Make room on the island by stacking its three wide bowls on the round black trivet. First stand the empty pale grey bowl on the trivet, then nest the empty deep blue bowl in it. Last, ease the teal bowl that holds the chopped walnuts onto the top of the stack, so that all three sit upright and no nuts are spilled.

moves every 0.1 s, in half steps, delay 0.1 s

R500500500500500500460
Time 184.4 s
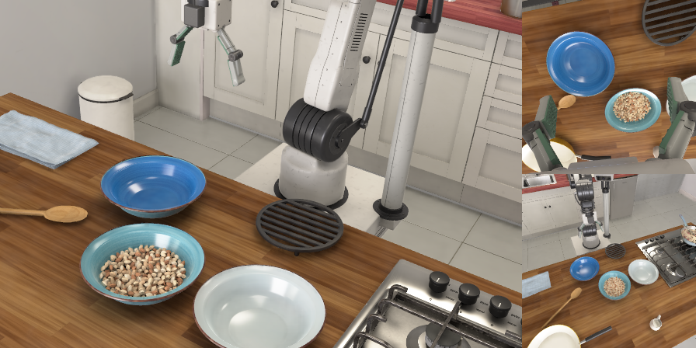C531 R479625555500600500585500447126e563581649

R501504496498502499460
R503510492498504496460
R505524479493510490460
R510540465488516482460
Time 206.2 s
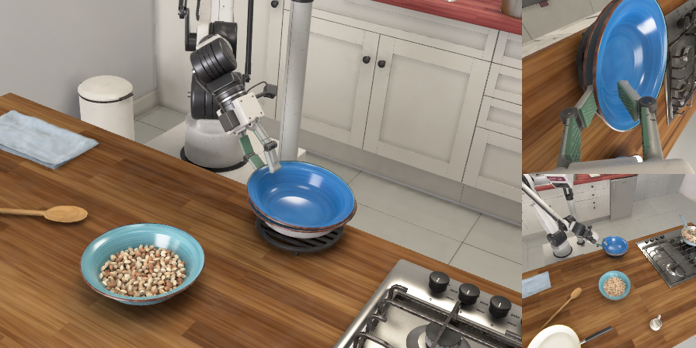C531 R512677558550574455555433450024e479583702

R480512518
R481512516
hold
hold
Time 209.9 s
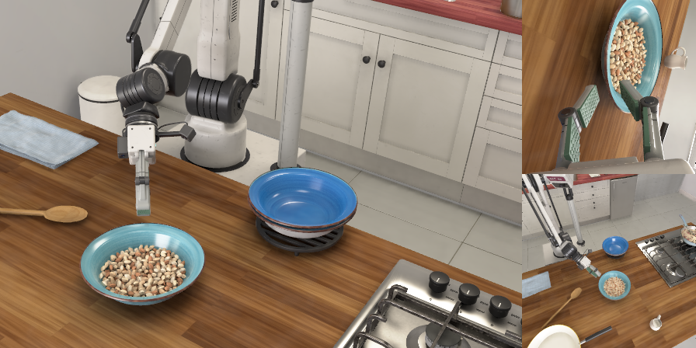C531 R452685525511564424509423437030e480577670

R508544454
R505532469
R503520482
hold
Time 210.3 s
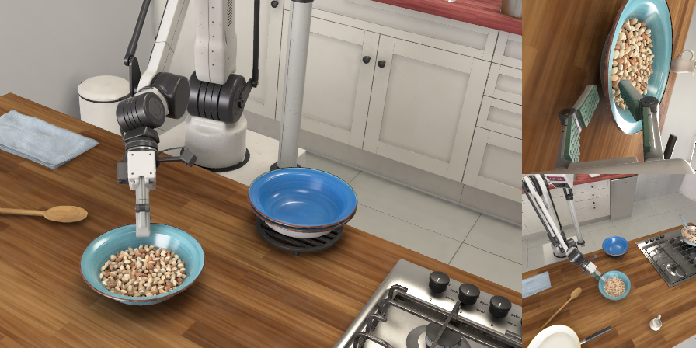C531 R453692517511564424509423437030e476578656

hold
hold
R500500500500500500470
hold
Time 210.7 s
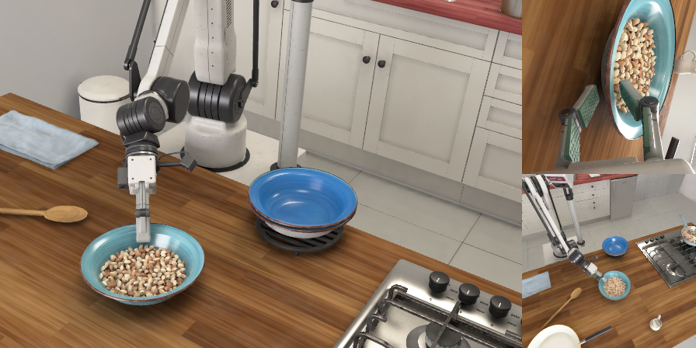C531 R453694516511564424509423437030e475578653

hold
hold
hold
hold
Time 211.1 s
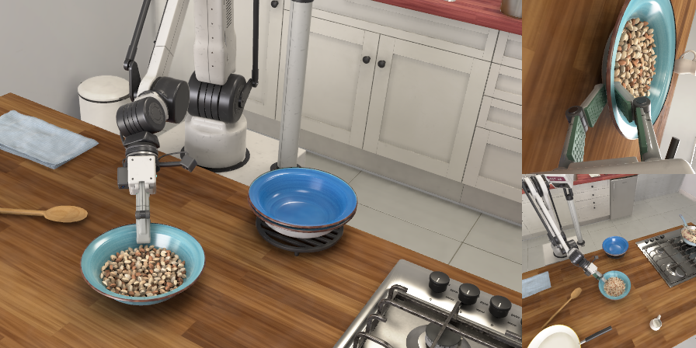C531 R453694516511564424508423437006e475578653

R500498500
R500492500
R500482500
R502464501499500502500
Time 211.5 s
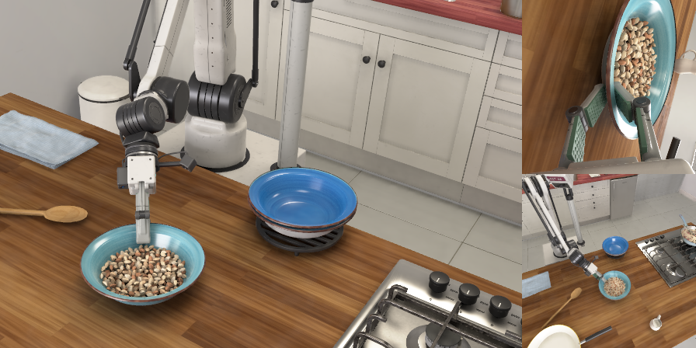C531 R453694515511564424508423436006e475578654

R502444501
R502428501
R499420502
R499432502
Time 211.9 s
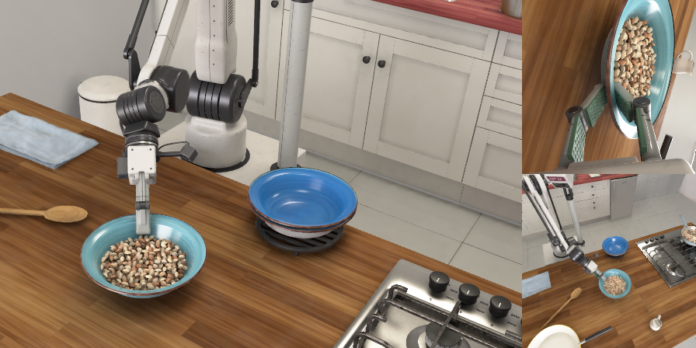C531 R454687515511566425509425435005e477578660

R499448502
hold
R500484500
hold
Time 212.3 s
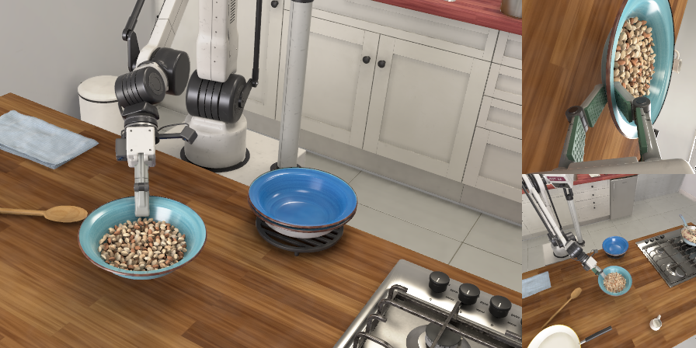C531 R453678516510565425509424435005e479577666

hold
hold
R508492506
R516488512494498498500
R534478524493494500500
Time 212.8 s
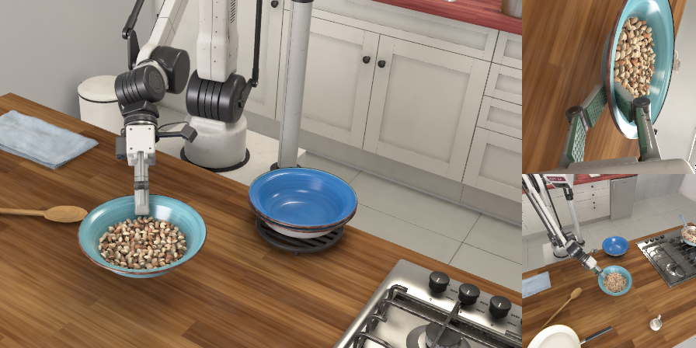C531 R453677516510565425509424435005e479577667

R550470536493492500500
R570460550494488498500
R585456560496488499500
R594454567496486499500
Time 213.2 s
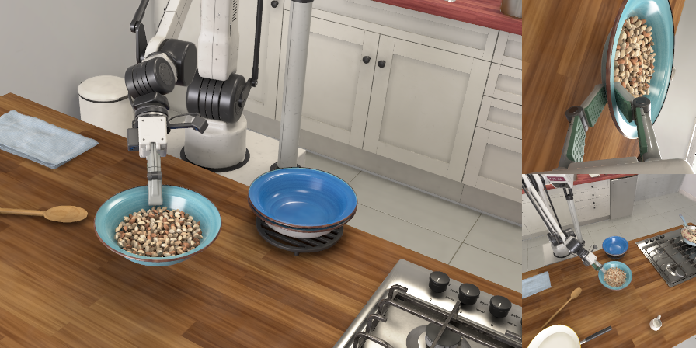C531 R459675519513565425511424436005e482578675

R602454570496484499500
R604458572494484498500
R604462572495484497500
R604468574495484497500
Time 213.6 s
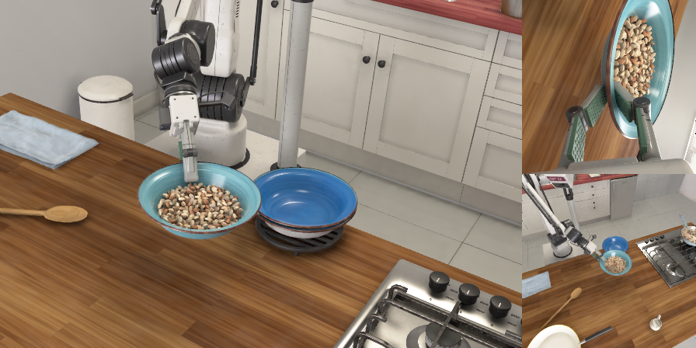C531 R474668530518565426516424437005e484580693

R606472575497482498500
R606478575497482498500
R609484575497482498500
R609492575495484497500
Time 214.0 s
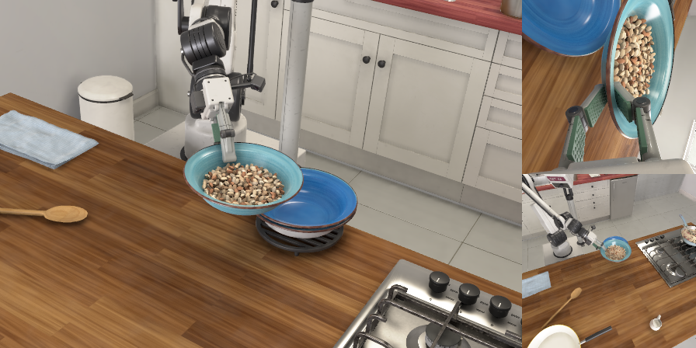C531 R493662543526565428523424439005e481585709

R607498574494484498500
R594504567495484497500
R581508558497486498500
R560508543497490498500
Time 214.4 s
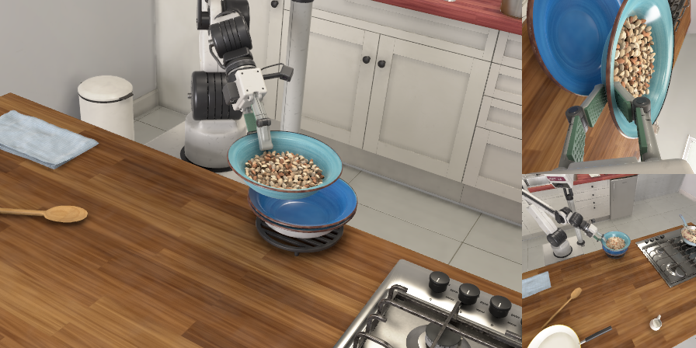C531 R511662555532564430528423442005e471591720

R542506527497494498500
R524500515
hold
hold
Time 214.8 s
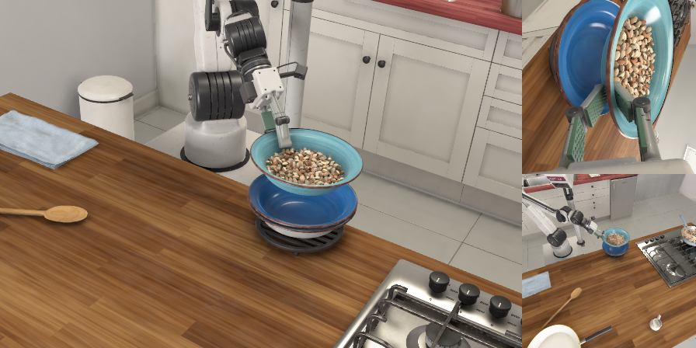C531 R519664560535565432530424443005e465593722

R500496503495500497500
hold
hold
R498508499
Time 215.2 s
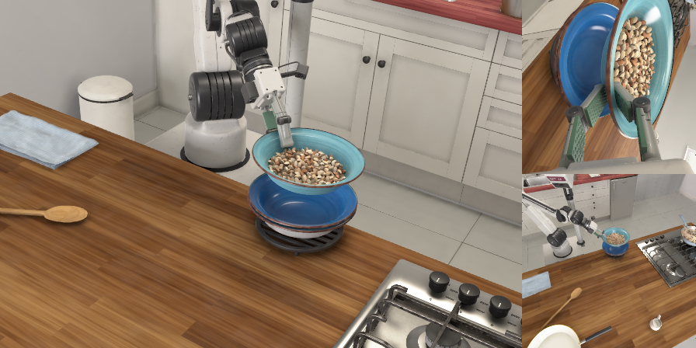C531 R519664561536564432530423443005e464593722

R498522499498500499500
R497542498503500502500
R498558499509500504500
R498558499513500506500
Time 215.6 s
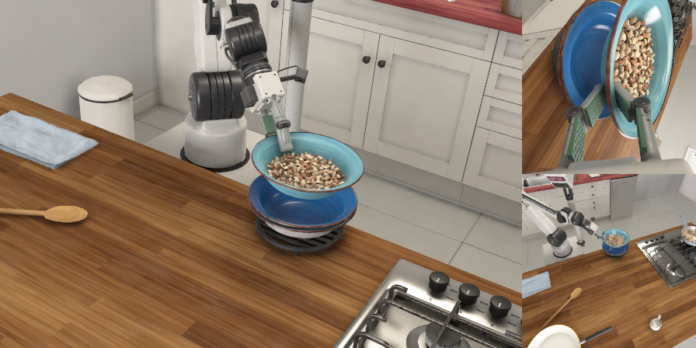C531 R519667560535565433530424442005e465592720

R500552500513500506500
R499536502509498504500
R500528500509498504510
R500510500505500503509
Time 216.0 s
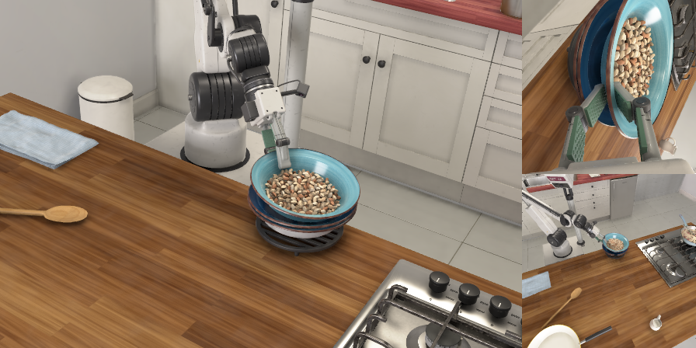C531 R519676560532573439534431436005e467587712

R500498500502500501517
R499490502
R499486504
R497486508
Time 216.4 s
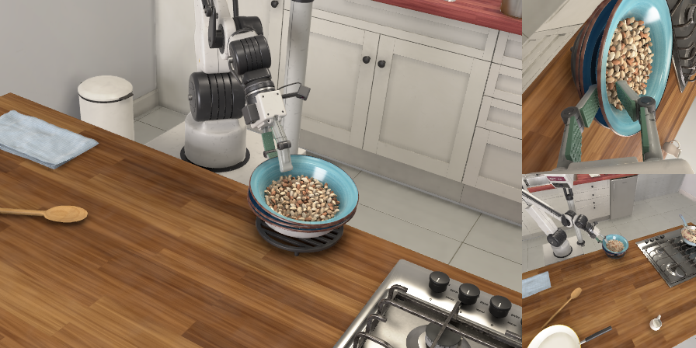C531 R519677560531575441535433434023e467587710

R494486513
R490488517
R487492522
R487500525
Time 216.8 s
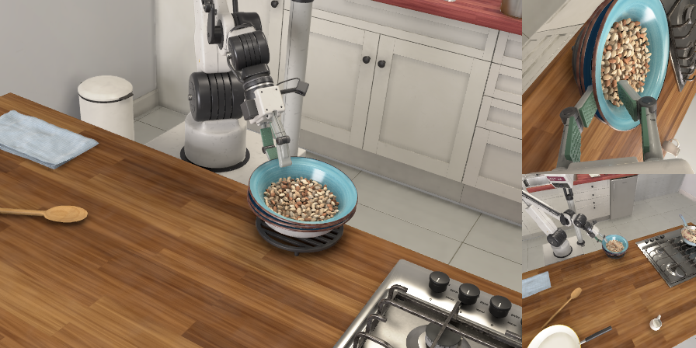C531 R518675562532574441535433434024e467588714

R487506525
R488510523
R489510522
R492508514
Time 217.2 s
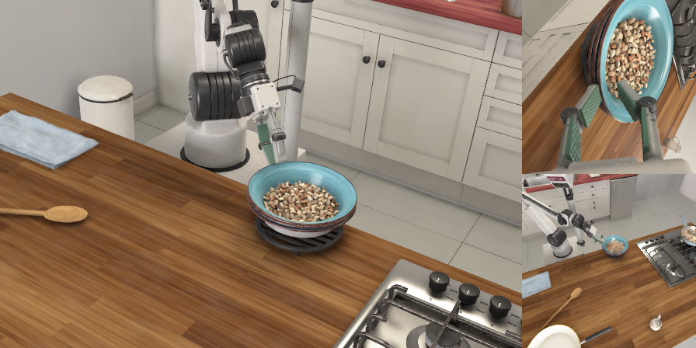C531 R516676565532574441535433434024e466591719

hold
hold
hold
R496492509
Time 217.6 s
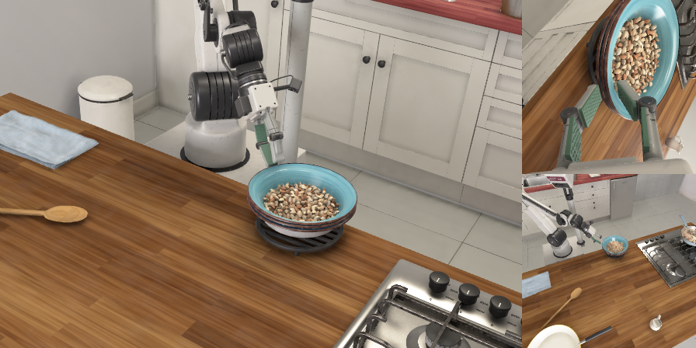C531 R515677567532574441535433434024e466592721

R489482519
R482464532
R479448539500500500540
R477428543500500500540
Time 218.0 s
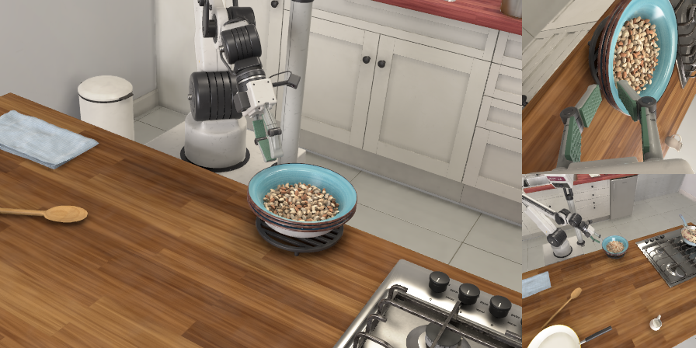C531 R514675569532574441535433434024e465595726

R477418543500500500540
R480424535500500500540
R486442527500500500540
R491466516500500500540
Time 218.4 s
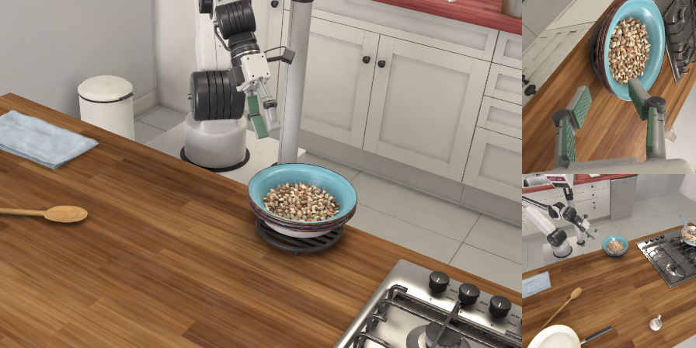C531 R510662577531575441535433434057e465604738

R497484508500500500540
R499496502500500500540
hold
hold
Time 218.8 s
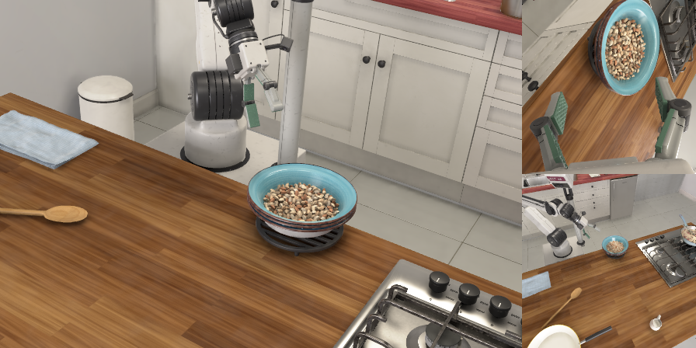C531 R509658579531575441535433434114e465606741

hold
hold
hold
hold
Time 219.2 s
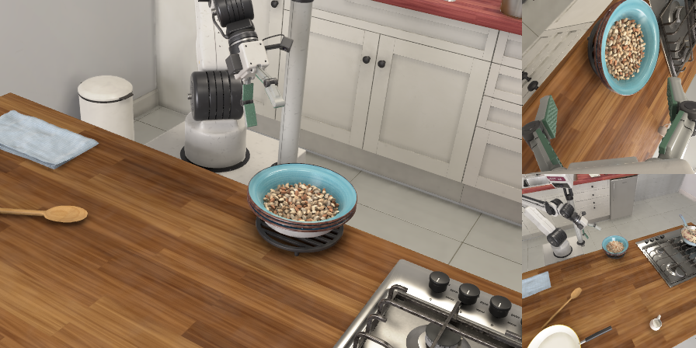C531 R509658578531575441535433434126e465606741

hold
hold
hold
hold
